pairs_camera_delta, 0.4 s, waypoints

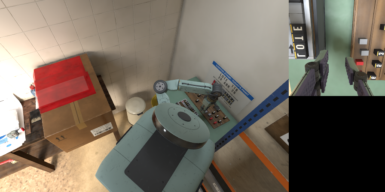R 464 104 1230, -1 57 82, 89 -37 27, 30. Base. Camera 1209, 0 -57 -82

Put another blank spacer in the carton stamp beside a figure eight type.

position x=+78 y=+19 z=+61 rotation rx=+0.1 ry=+0.2 rz=-0.7
